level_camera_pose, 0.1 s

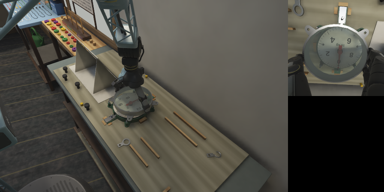R -44 627 645, 2 100 1, -62 0 78, 152, tips 0 -106 167, 30 98 174, 0 103 170, -30 98 174. Camera 722, 1 69 72, 100 -1 0
R489657411502600501438500578152t500500500i500500500m500500500r500500500

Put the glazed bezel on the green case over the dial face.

R486658413501600501437500578152t500529512i500482507m500485507r500482507
